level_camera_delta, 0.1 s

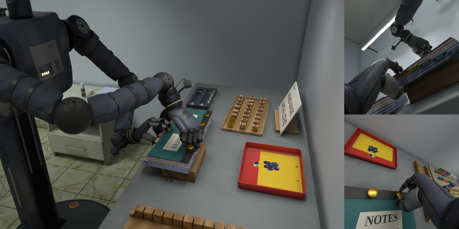R 51 543 849, 0 100 0, 73 0 -68, 14, tips 14 26 124, 15 66 125, 7 45 63, -10 42 56, -22 42 51. L -25 585 988, 93 19 -30, -18 98 6, 34, tips 14 -23 124, 22 -73 125, 5 -72 124, -11 -43 56, -22 -42 51. Base. Camera 1433, -1 45 89, 100 2 0

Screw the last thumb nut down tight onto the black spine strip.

R500500499500452500501t500499500i500501500m500500502r500500501l501499501 L501500500500500501485t507450473i499524493m500523490r500500500l501501501 B500500500
